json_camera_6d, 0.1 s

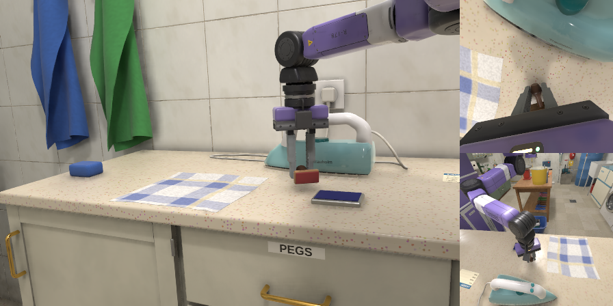R 157 41 860, 6 98 18, 100 -6 1, 26. Camera 239, -6 -98 -18
{"arm": {"position": [0.157, 0.041, 0.860], "rotation": [-0.025, -0.182, 0.983, 0.998, -0.061, 0.014], "gripper": 0.026}}

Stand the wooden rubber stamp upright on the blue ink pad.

{"arm": {"position": [0.156, 0.021, 0.847], "rotation": [-0.023, -0.179, 0.983, 0.998, -0.061, 0.013], "gripper": 0.025}}
